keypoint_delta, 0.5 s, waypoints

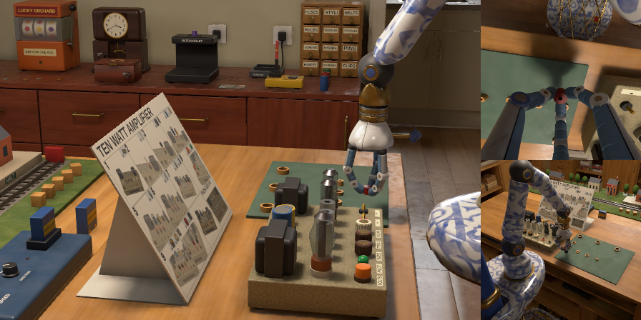R 272 525 1506, -1 100 1, -53 0 -85, 14, tips 0 -16 146, 13 8 146, -12 7 146. Base. Camera 594, 0 30 96, 100 0 0

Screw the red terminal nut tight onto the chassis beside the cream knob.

R477455402483500488521500506t500513493i485490491m515491491 B500500500
